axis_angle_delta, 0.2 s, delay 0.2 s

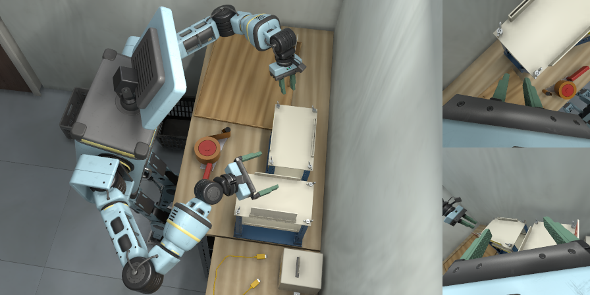R 527 -117 409, 74 61 -26, 60 -79 -14, 110. L 546 281 311, 22 -27 -94, -78 -62 -1, 30. Base. Camera 554 -753 1778, -12 45 -89, 98 22 -2

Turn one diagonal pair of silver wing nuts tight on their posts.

right position: 0.0 0.1 0.0; rotation: -0.97 0.18 -0.18 0.1
left position: 0.0 0.1 0.0; rotation: -0.99 0.12 0.11 0.1
base: 2.9 5.9 0.0
